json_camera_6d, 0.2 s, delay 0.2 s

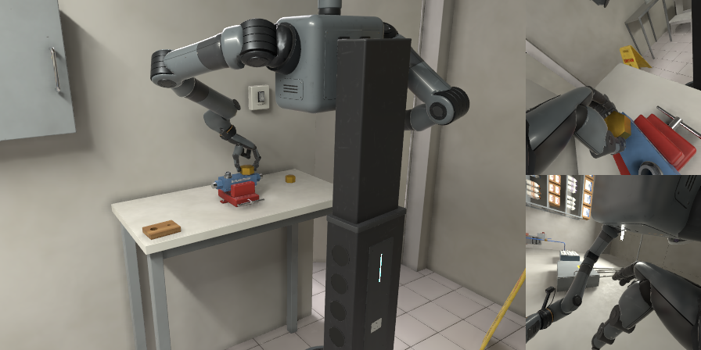R 148 -264 1512, -94 4 35, -33 -44 -84, 96, tips 17 -13 122, 29 106 123, 6 107 125, -18 107 121. L -62 -29 1643, 2 96 29, -94 12 -32, 41, tips 17 -18 123, 26 -76 125, 6 -75 124, -14 -43 56. Base. Camera 1420, -1 -96 -29
{"right": {"position": [0.148, -0.264, 1.512], "rotation": [-0.120, 0.898, -0.422, -0.328, -0.437, -0.837], "gripper": 0.096, "thumb": [0.017, -0.013, 0.122], "index": [0.029, 0.106, 0.123], "middle": [0.006, 0.107, 0.125], "ring": [-0.018, 0.107, 0.121]}, "left": {"position": [-0.062, -0.029, 1.643], "rotation": [0.339, 0.271, -0.901, -0.940, 0.115, -0.320], "gripper": 0.041, "thumb": [0.017, -0.018, 0.123], "index": [0.026, -0.076, 0.125], "middle": [0.006, -0.075, 0.124], "ring": [-0.014, -0.043, 0.056]}, "base": [0.000, 0.000, 0.000]}

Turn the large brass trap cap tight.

{"right": {"position": [0.149, -0.264, 1.513], "rotation": [-0.121, 0.898, -0.423, -0.327, -0.438, -0.837], "gripper": 0.096, "thumb": [0.017, -0.013, 0.122], "index": [0.029, 0.106, 0.124], "middle": [0.006, 0.107, 0.125], "ring": [-0.018, 0.107, 0.121]}, "left": {"position": [-0.061, -0.030, 1.642], "rotation": [-0.484, 0.267, -0.833, -0.875, -0.124, 0.469], "gripper": 0.026, "thumb": [0.019, -0.042, 0.117], "index": [0.025, -0.060, 0.122], "middle": [0.006, -0.065, 0.122], "ring": [-0.013, -0.043, 0.057]}, "base": [0.000, 0.000, 0.000]}
